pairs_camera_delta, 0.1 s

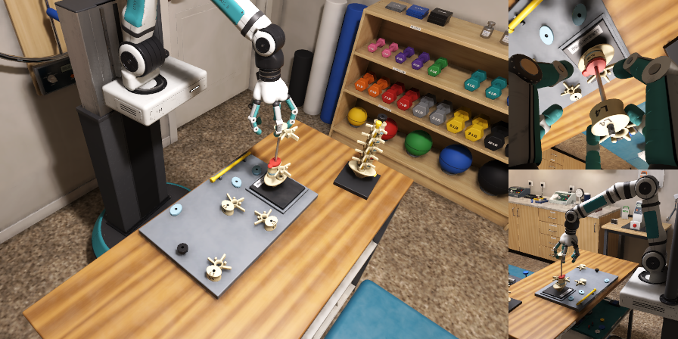R 52 -135 1117, 6 80 60, 79 33 -52, 79, tips 0 -48 147, 45 -15 147, 28 38 147, -28 38 146, -45 -14 147. Base. Camera 921, 8 -73 -68

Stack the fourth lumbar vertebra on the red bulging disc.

position x=-3 y=+29 z=+27 rotation rx=-2.8 ry=+1.6 rz=-2.8 grip=-14 thumb thumb_x=+0 thumb_y=+0 thumb_z=+0 index index_x=+0 index_y=+0 index_z=+0 middle middle_x=-13 middle_y=-2 middle_z=-3 ring ring_x=+14 ring_y=-2 ring_z=-2 little little_x=+0 little_y=+0 little_z=+0 | base forward=+0 left=+0 turn_left=+0.0
